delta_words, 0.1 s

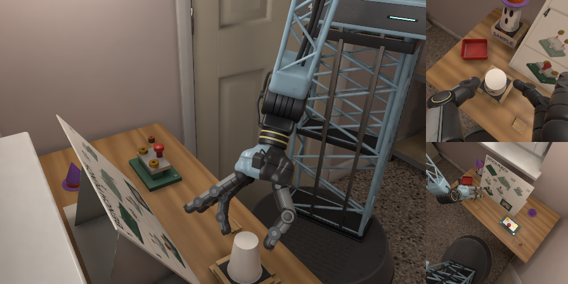R 67 558 550, -28 77 -57, -90 0 44, 69, tips 0 -47 176, 30 124 158, 0 45 178, -30 124 157. Base. Camera 1392, 0 53 85, 100 1 0

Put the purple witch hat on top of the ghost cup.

R left 15 up 25 away 30 cw 2 tipleft 1 open 1i500501499m500500500r500500500 B500500500
